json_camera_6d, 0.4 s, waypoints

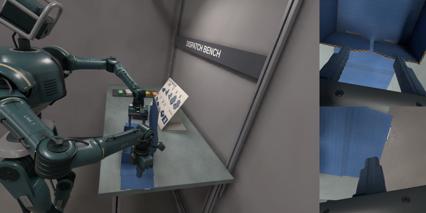R -88 290 742, -14 91 40, 56 40 -72, 0. L -144 114 1073, -13 90 41, -98 -6 -18, 72. Base. Camera 648, 14 -90 -41
{"right": {"position": [-0.088, 0.290, 0.742], "rotation": [0.816, -0.124, 0.564, 0.561, 0.404, -0.723], "gripper": 0.000}, "left": {"position": [-0.144, 0.114, 1.073], "rotation": [0.137, 0.430, -0.893, -0.982, -0.056, -0.178], "gripper": 0.072}, "base": [0.000, 0.000, 0.000]}

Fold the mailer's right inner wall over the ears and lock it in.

{"right": {"position": [-0.079, 0.323, 0.731], "rotation": [0.943, 0.002, 0.333, 0.301, 0.426, -0.853], "gripper": 0.000}, "left": {"position": [-0.145, 0.126, 1.078], "rotation": [0.139, 0.432, -0.891, -0.984, -0.041, -0.174], "gripper": 0.071}, "base": [0.000, 0.000, 0.000]}
